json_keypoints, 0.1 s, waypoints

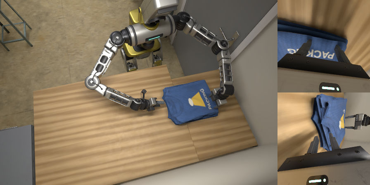R 456 -71 74, 10 83 -54, 7 54 84, 36. L 567 284 59, 0 0 -100, 99 -12 0, 77. Base. Camera 748 -375 1223, -34 16 -93, 36 93 3
{"right": {"points": [443.5, -170.4, 139.5, 453.9, -85.6, 50.8, 458.0, -55.6, 97.4]}, "left": {"points": [566.5, 284.2, 179.5, 614.9, 277.6, 59.6, 518.7, 289.7, 59.3]}, "base": [0.0, 0.0, 0.000]}

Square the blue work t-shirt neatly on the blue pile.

{"right": {"points": [443.7, -169.8, 139.7, 454.0, -85.0, 51.0, 458.1, -55.0, 97.6]}, "left": {"points": [566.5, 284.2, 174.4, 617.5, 277.8, 54.4, 515.5, 290.7, 54.4]}, "base": [0.2, 0.0, 0.000]}
